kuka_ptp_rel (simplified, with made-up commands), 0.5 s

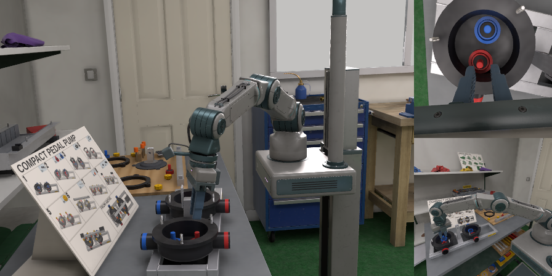R joints -65 63 -13 40 4 72 48, 441 624 984, 17 3 -98, 19 -98 0, 21. Torso joints 545. Base. Camera 452 1627 1399, -5 -97 -22, -100 6 -4

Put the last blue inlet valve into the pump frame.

PTP_REL {A1 1.07, A2 -16.01, A3 -4.30, A4 23.48, A5 -0.28, A6 -8.95, A7 -6.03}
